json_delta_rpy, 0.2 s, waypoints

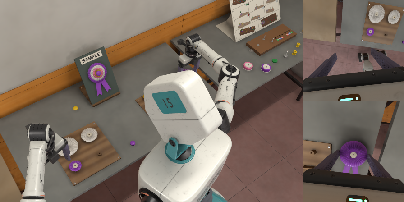R 422 -658 806, 0 0 -100, -29 -96 0, 103. L 439 271 1038, 0 0 -100, 0 -100 0, 128. Base. Camera -184 558 2251, 35 -51 -79, -79 -61 4

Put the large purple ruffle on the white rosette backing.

{"right": {"position": {"x": 0.1, "y": -0.1, "z": -4.7}, "grip": 0.75}, "left": {"position": {"x": 0.1, "y": 0.0, "z": 0.0}}}
